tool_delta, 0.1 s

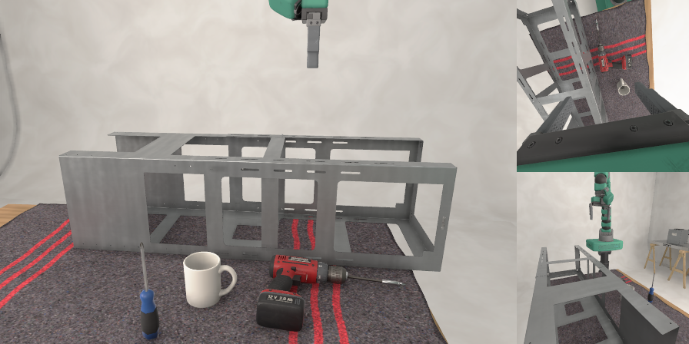R 109 22 807, 0 100 0, -12 0 -99, 110. Camera 1257, 0 30 95, 100 0 0

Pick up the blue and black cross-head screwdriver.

R500500500
